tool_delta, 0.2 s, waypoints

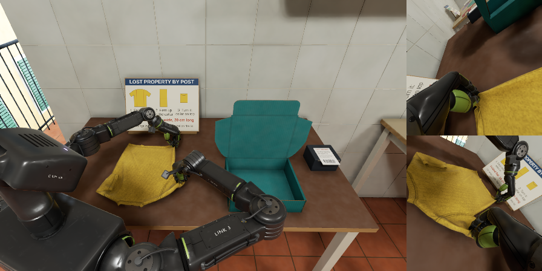R -101 723 641, -1 100 0, -51 0 86, 0, tips 15 52 119, 23 59 126, 2 53 124, -12 50 122, -28 52 109. L -161 740 912, 2 100 0, -98 2 -19, 0, tips 17 -46 122, 21 -59 127, 3 -49 124, -12 -48 121, -27 -50 109. Base. Camera 1572, 0 60 80, 100 1 0

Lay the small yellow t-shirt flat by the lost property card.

R492494517500499504500t506527482i497475488m502490495r500501500l500500500 L500498505499500500500t504465477i498531485m501507496r500499500l500500500 B500500500
